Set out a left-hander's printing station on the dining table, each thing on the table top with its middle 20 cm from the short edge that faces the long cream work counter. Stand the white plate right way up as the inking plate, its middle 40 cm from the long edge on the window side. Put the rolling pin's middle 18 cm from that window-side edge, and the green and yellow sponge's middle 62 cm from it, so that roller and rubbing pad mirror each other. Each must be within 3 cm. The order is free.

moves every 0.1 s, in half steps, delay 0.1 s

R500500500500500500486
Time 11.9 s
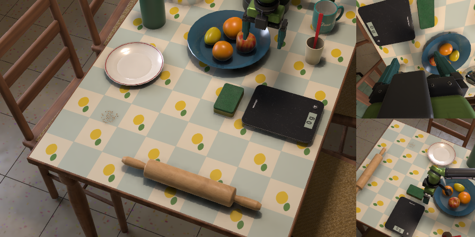C552 R546805556500600500409500541094e558728630

R494510497494500503500
R483528494488500505500
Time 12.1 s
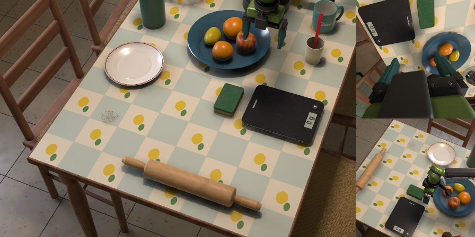C552 R546805556500600499409500541094e558728630

R471550491481500508500
R459568488475500511500
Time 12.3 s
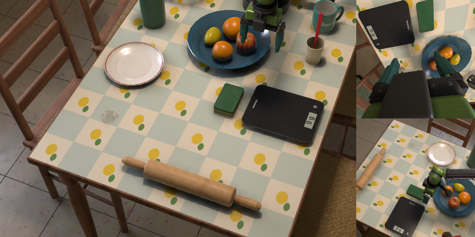C552 R544809555497600494409500541088e558728631

R452580485471502513500
R450588485471502513500
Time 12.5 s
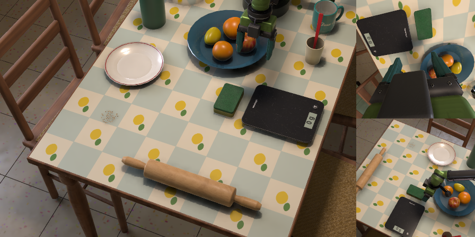C552 R539817553493598484409500541080e557727631

R450586485471500513500
R452580485471500513500
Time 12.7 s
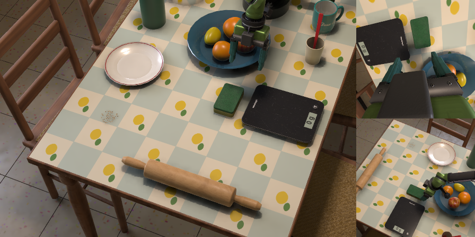C552 R533827552488596474409500541080e556728630

R461564488475502511500
R473544493481502508500
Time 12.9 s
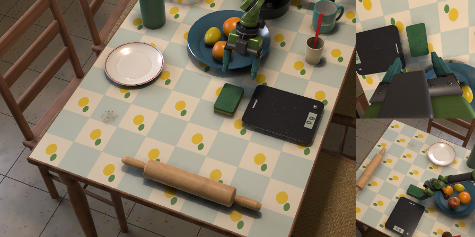C552 R528836550484592464409500542080e555729626

R485526496488500505500
R494510499
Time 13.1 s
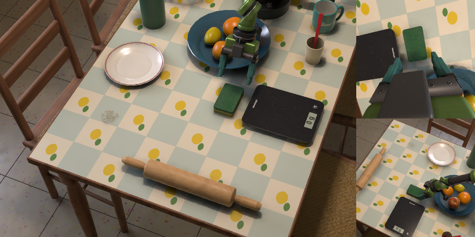C552 R526840549481589459409500542080e554731623

hold
hold
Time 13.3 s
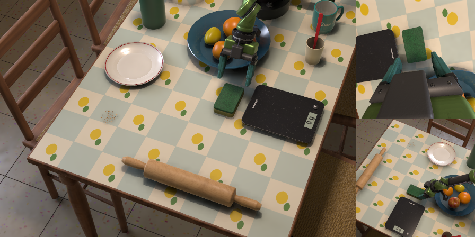C552 R525840549481589458409500542080e554731622

R500502500
R500516498
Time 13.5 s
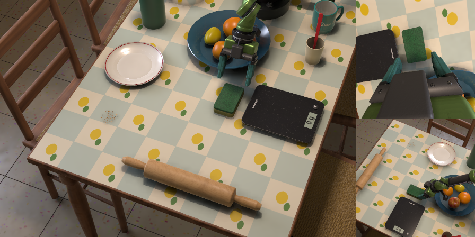C552 R525840549481589458409500542080e554731622

R497532494
R497544492
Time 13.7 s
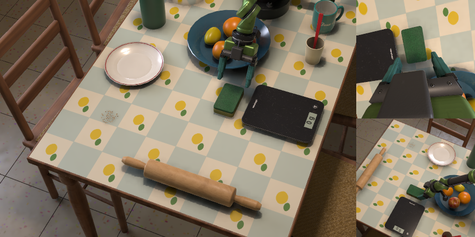C552 R525843549481589458409500542080e554732621

R497548492
R497542494
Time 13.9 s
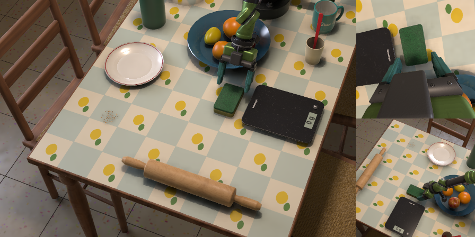C552 R525848548481589458409500542080e553734617

R498530496
R498516498
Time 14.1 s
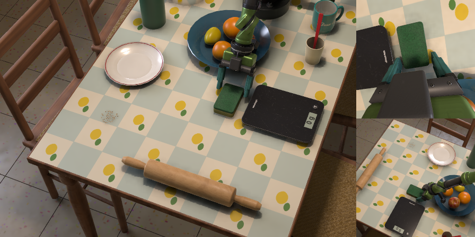C552 R524852548481589458409500542080e552736613

R500506500
hold
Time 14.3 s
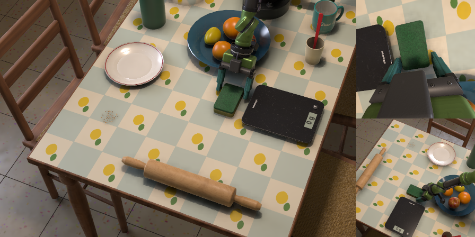C552 R524853547481589458409500542080e552737611

hold
R500500500500500500460
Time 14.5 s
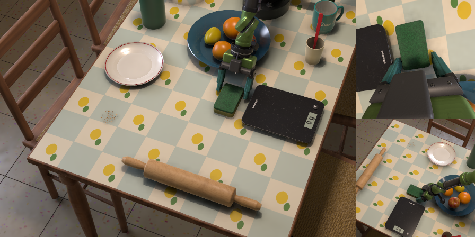C552 R524853547481589458409500542080e552738611

R500500500500500500460
R500500500500500500460
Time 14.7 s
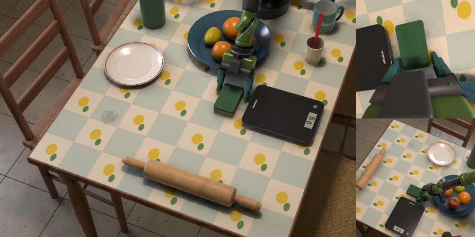C552 R524853547481589458409500542080e552738611

hold
R500500500500500500468
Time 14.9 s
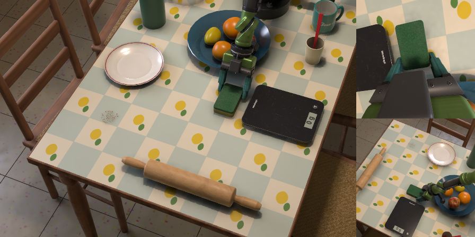C552 R524853547481589458409500542063e552738611

hold
hold
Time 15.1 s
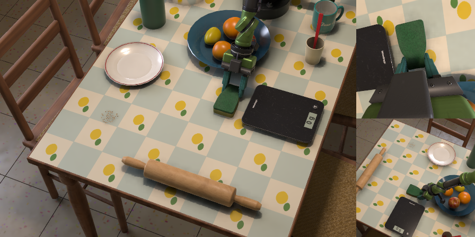C552 R524853547481589458409500542042e552737611

hold
hold
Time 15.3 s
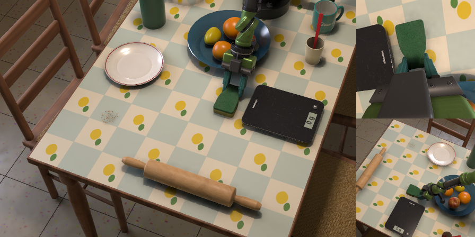C552 R524853547481589458409500542040e552737611

hold
R500480496500500500497
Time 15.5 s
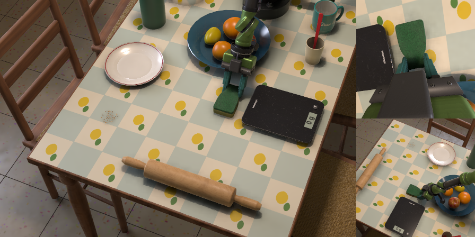C552 R524853547481589458409500542040e552737611

R499458490498500500500
R495438474493504495500
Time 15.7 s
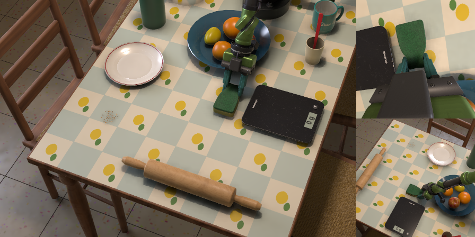C552 R524850547481588457409500542040e552737612

R491430453489512487500
R480444428477520476500
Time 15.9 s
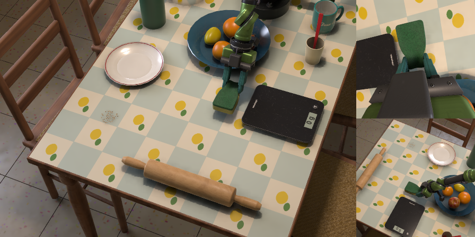C552 R523843543482588455410504544039e551734616

R470466407468526467500
R463480397464532462500
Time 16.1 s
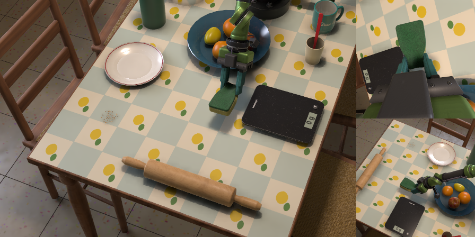C552 R521838534487585448416518551039e546734618

R463484395462534460500
R461484396460532460500
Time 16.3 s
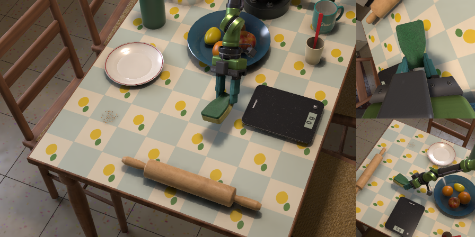C552 R517836523492578438426537557039e537738616

R461484394460532460500
R459484394460534460500
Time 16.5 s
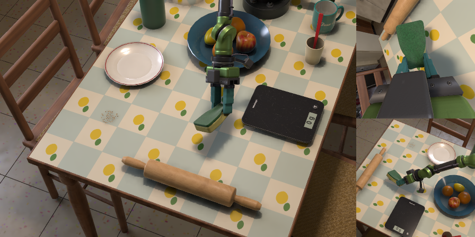C552 R513834511495569428440556558039e527745614

R459484396460534460500
R457484398460534460500
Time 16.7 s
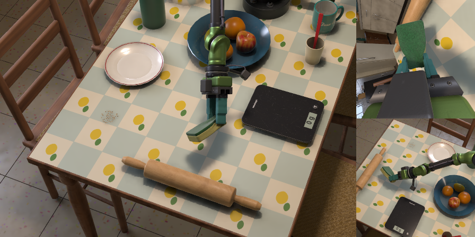C552 R508832500495559419457572555039e519753611

R457486398462534462500
R457486402462532462500
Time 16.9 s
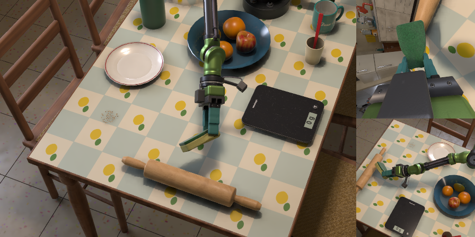C552 R503830488492548412476584548039e512763608

R462492409464530464500
R470514443475522474500
